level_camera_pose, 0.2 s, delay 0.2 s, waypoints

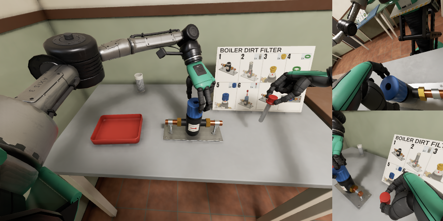R 356 312 393, -59 80 -14, -22 1 97, 10, tips 15 29 124, 15 64 125, 7 45 62, -10 43 56, -22 42 51. L 95 334 408, 2 100 1, -41 0 91, 70, tips 15 -4 124, 23 -89 125, 6 -89 125, -10 -40 66, -21 -39 59. Base. Head 27 38. Camera 505, -3 67 74, 100 4 0
R589578348441580486478501597010t500500500i500500500m500500500r500500500l500500500 L524583352502600501459500591070t500500500i500500500m500500500r500500500l500500500 B500500500 E500500

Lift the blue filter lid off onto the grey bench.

R589578348441580487478500598000t501512497i502488497r500499500l501499501 L524583351501600500510500600070l500500499 E499499
